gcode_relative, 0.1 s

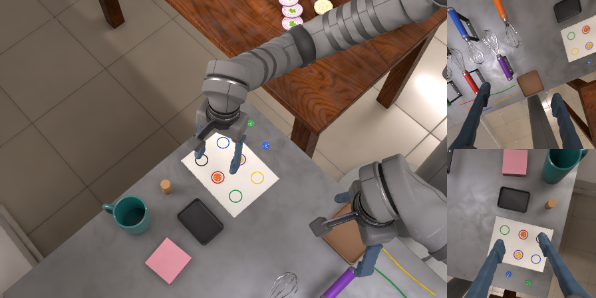R 556 -352 123, 21 9 -97, 42 -91 1, 70. L 491 -30 253, 0 0 -100, -50 -86 0, 124. Camera 807 16 1185, -24 -32 -92, -77 64 -3

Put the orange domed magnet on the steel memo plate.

T1 G91 G1 X-0.2 Y-0.4 Z-0.7 A0.2 B-0.3 C0.0 S70.0
